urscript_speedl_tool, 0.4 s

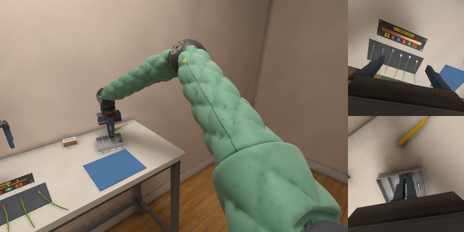R -326 489 889, -2 100 6, 89 -1 45, 6. L -583 347 506, 0 100 0, 66 0 75, 110. Camera 526, 0 40 92, 100 -1 0

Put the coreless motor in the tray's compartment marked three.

speedl(in_tool([-0.002, 0.000, 0.024, 0.00, 0.00, 0.00]), a=5) # right
rq_move(241) # right
speedl(in_tool([0.000, 0.000, 0.000, 0.00, 0.00, 0.00]), a=5) # left
rq_move(0) # left
